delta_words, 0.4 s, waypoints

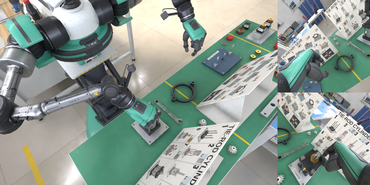R -8 583 314, 5 99 13, 89 2 -45, 0, tips 8 40 122, 17 58 124, 7 45 64, -10 41 57, -21 41 52. L 193 520 608, 1 100 -1, -58 1 81, 11, tips 15 -28 124, 15 -65 125, 6 -43 74, -10 -40 66, -22 -39 59. Base. Camera 733, -6 80 60, 100 8 0

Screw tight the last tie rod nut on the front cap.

R right 1 down 2 near 4 cw 17 open 1t518545468i510455467m500500499r500501499l500501499 L right 1 near 1 tipaway 0t500500500i500500500m500500499r500500500l500500500
